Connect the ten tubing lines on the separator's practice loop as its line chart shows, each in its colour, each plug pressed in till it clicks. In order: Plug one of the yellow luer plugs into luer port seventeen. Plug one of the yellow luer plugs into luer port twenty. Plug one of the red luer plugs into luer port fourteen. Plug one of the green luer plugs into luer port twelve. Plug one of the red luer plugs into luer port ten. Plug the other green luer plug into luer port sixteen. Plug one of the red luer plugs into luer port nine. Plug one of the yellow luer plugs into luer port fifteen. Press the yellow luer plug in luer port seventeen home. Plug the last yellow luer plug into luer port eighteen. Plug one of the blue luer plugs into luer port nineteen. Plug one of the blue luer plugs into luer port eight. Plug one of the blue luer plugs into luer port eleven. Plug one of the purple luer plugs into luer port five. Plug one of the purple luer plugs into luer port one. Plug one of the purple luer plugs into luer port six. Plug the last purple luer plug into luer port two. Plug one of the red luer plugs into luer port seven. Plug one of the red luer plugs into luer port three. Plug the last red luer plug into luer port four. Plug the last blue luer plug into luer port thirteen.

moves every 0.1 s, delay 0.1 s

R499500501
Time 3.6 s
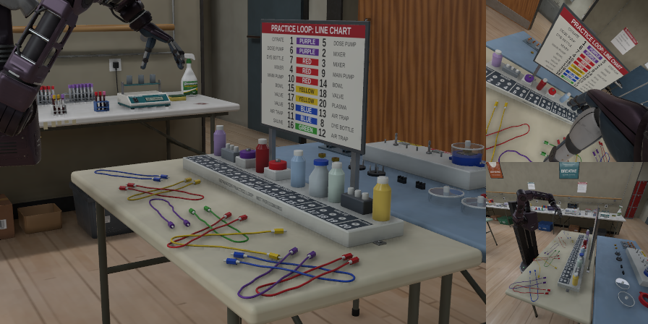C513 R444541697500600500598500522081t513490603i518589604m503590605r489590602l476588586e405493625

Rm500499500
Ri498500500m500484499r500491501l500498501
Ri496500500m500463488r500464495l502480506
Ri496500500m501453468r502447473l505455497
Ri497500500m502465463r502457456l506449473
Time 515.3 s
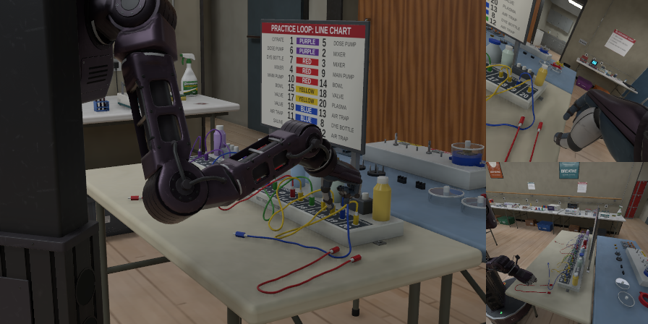C513 R544597563503595530588483545014t512521605i513558605m505537562r492534555l482533550e472575501

R456497494492470493500
R462499496493469492500
R467500498494469491500
R473502501495470490500
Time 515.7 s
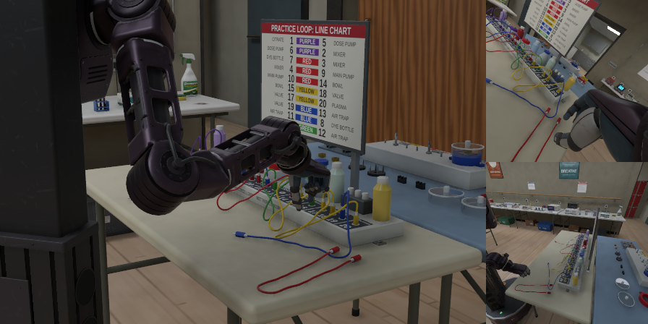C513 R528596560504598521561481577014t512521605i513558605m505537562r492534555l482533550e469565484

R478504503496470489500
R482506505498471488500e521475484
R486507507499471487500e524476489
R491509509500473487500
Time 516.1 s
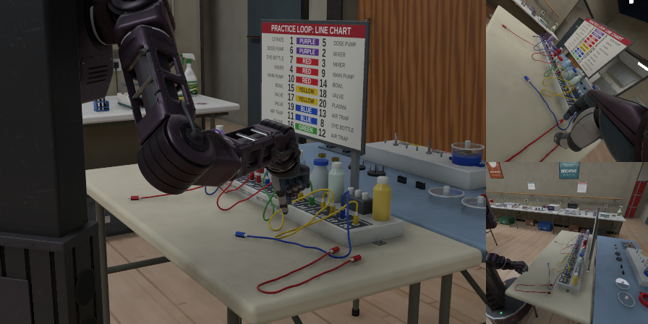C513 R520598561512597519523479595014t512521605i513558605m505537562r492534555l482533550e475554475

R495510511501474486500e528484499
R500511512502475485500e524493505
R505512514503476484500e525496509
R510513516503477483500e527497513
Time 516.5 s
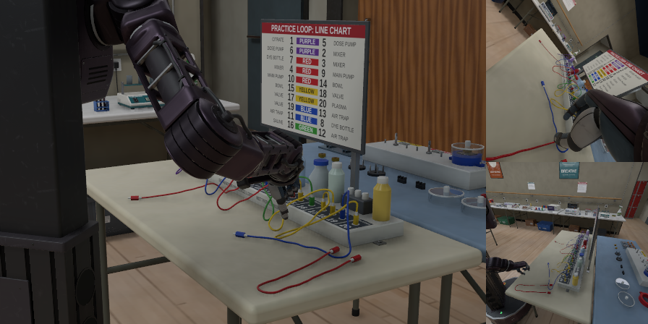C513 R519602565522594527484476596014t512521605i513558605m505537562r492534555l482533550e485549475

R514516518504479483500e523505518
R520517520504480483500e514516523
R524519522505481483500e508526529
R528520524505483483500
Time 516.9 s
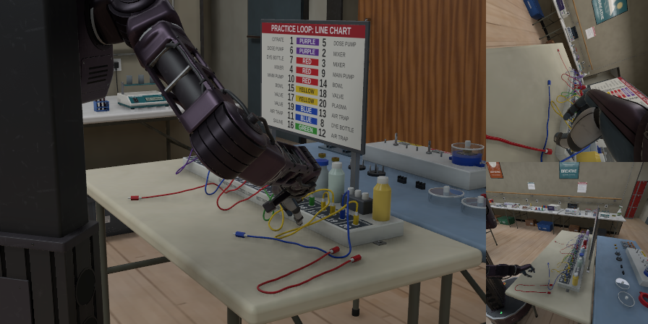C513 R526608573533585540453479585014t512521605i513558605m505537562r492534555l482533550e494550481

R530522525505485483500
R530525523505486482500
R527527521505487483500
R520527517503491487500
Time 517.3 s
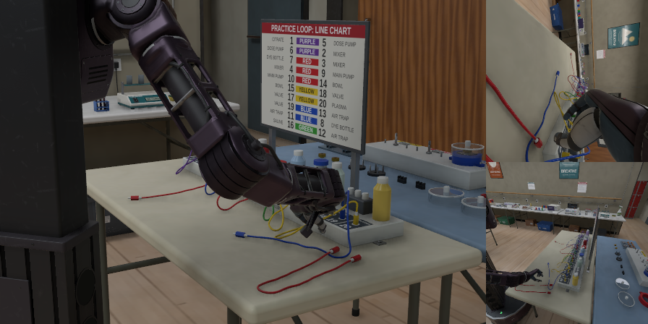C513 R538617582542573554432486572014t512521605i513558605m505537562r492534555l482533550e495562496

R514524513502495491500
R507517507
R502509503500499498500
R500503501
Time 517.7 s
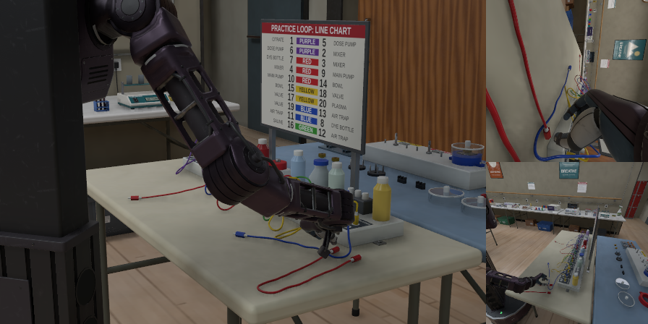C513 R544626587545567559426491567014t512521605i513558605m505537562r492534555l482533550e496569509

hold
hold
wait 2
R503501504497500502500
R508501507494499505500
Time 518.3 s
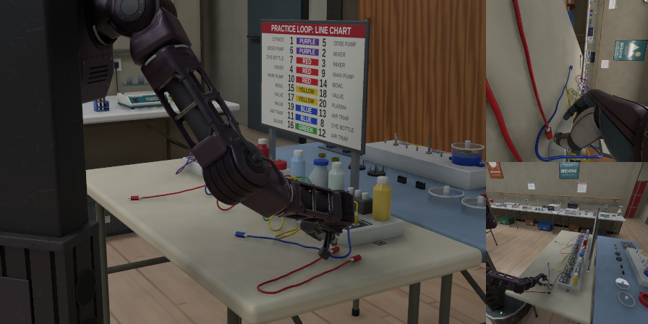C513 R544626587545567559426491566014t512521605i513558605m505537562r492534555l482533550e496569510

R514502513490499509500
R519502516487499511500
R523502518485499513500
R523503517484498512500
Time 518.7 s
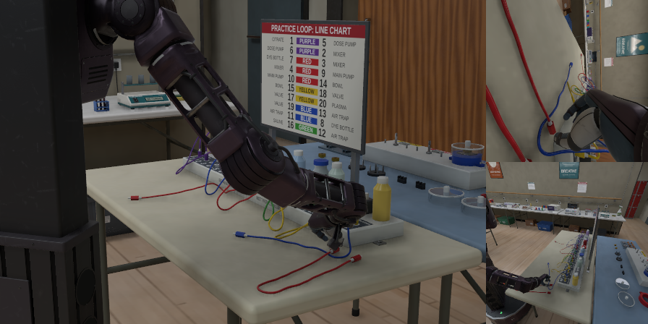C513 R548627591537577552426491566014t512521605i513558605m505537562r492534555l482533550e504566518

R517505513488499509500
R510506508492499506500
R503509503
R499509500498500501500
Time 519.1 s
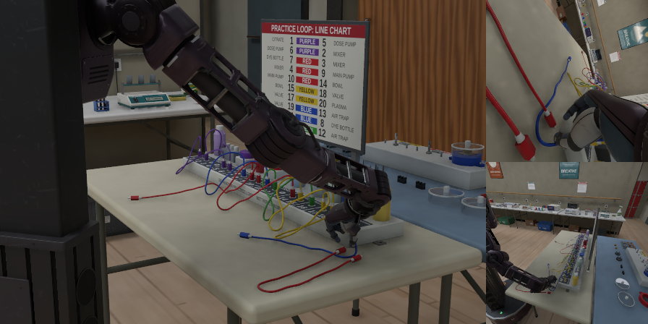C513 R556630596525589538426492566014t512521605i513558605m505537562r492534555l482533550e513559538

R495507496
R492503494
R490501496
R489500500
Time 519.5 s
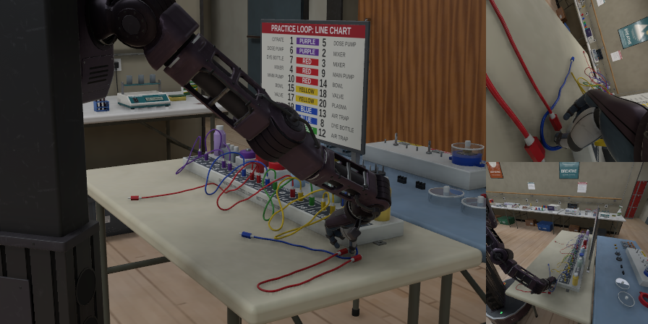C513 R555633595524590537426493567014t512521605i513558605m505537562r492534555l482533550e513559541

R488500502
R487500501502500499500t502501500
R487500498506500496500
R488500494510501492500
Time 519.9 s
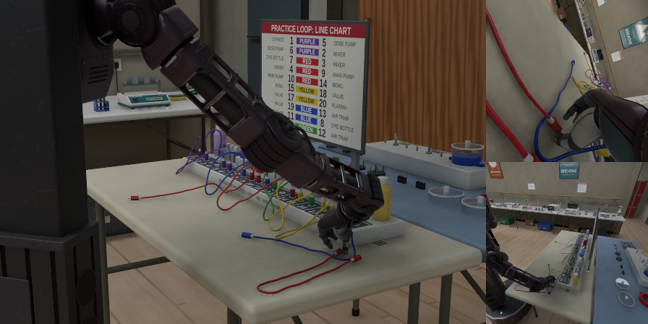C513 R551633595525589537426493567014t511520605i513558605m505537562r492534555l482533550e511562534

R491501492516501487500t502501500
R496502491520502484500
R499502492517502486500
R501502495512502490500
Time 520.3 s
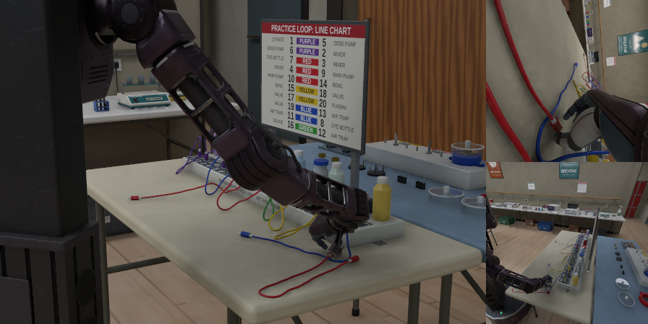C513 R548633593538576553425491566013t513521605i513558605m505537562r492534555l482533550e503568524

R501501498
Rt500499500
R500500500500500499500t500499500
hold
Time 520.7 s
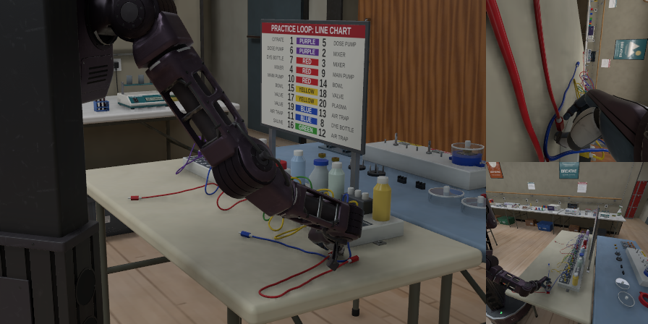C513 R549633592545567560426491566013t513522604i513558605m505537562r492534555l482533550e499570523

Rt500499500
hold
hold
R498499498500498500500
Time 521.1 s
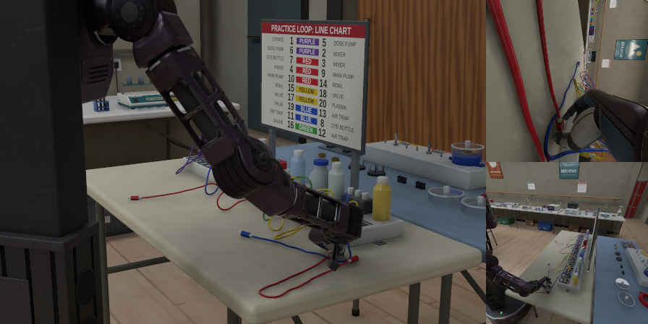C513 R549633592545566560426491566013t513521604i513558605m505537562r492534555l482533550e499570523

R497500495500495500500
R497500492500494500500
R498500492500493500500
R498500492500493501500
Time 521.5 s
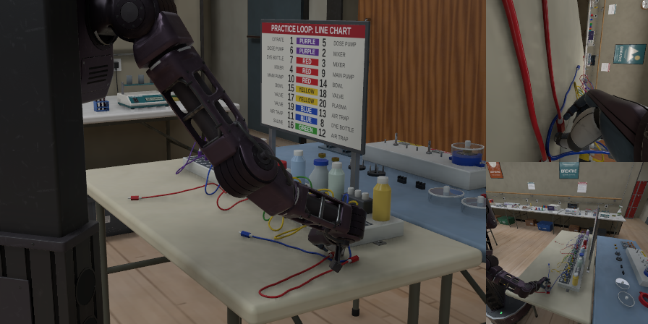C513 R548633590542566562422491562014t512521604i513558605m505537562r492534555l482533550e500570523

R497500493500494501500
hold
R498500498
hold
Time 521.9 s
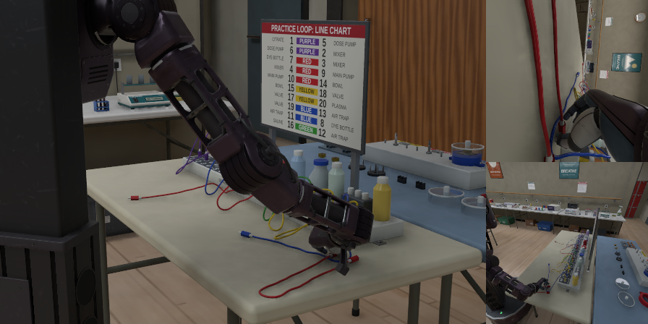C513 R547634587537566565418490556014t511521604i513558605m505537562r492534555l482533550e502568523

Rt502500500
hold
Rt502504500i500495500
Rt501504500
R499500500500499500500t501504500i500495500
Rt501504500i500495500
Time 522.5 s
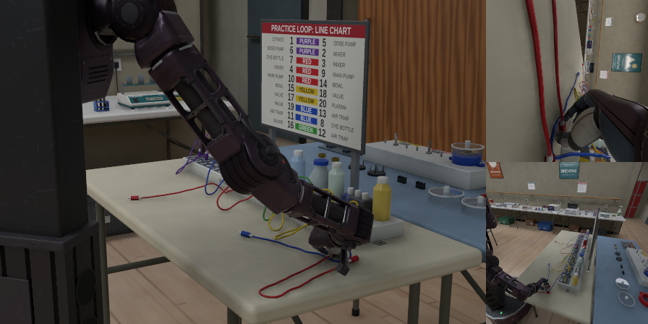C513 R547634587537566565418490556009t511524604i513554605m505537562r492534555l482533550e502568523

Rt501504500i500495500
Rt501504500i500495500
Rt502504500i501494500
Rt502502500i501496499
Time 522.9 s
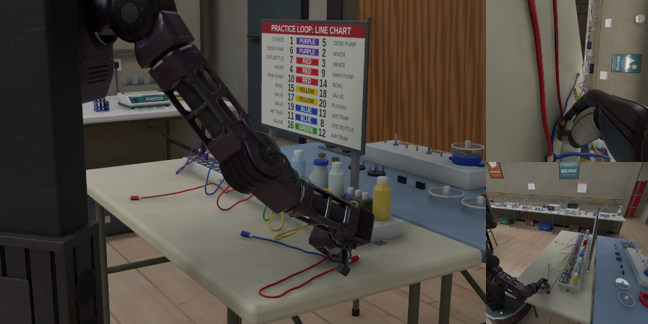C513 R547634587536566565417490556004t511527604i513549606m505537563r492534555l482533550e502568524

Rt502510497i502490496m500500498r500500498l500500499
Rt502514495i502487494m500500497l500500498
Rt502509497i501493497r500500497l501500498
Rm500500497l501500498
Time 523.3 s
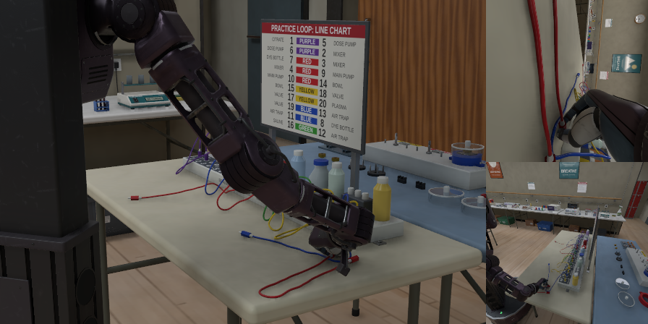C513 R547634587536566565417490556002t511528604i513547605m505537560r492534554l482533549e502568524

Rr500500498l501500498
Rm500500497r500500498l500500498
hold
R499499501m500500497r500500498l500500498
R499495501
R499488501m500500498r500500498l500501498e501496486
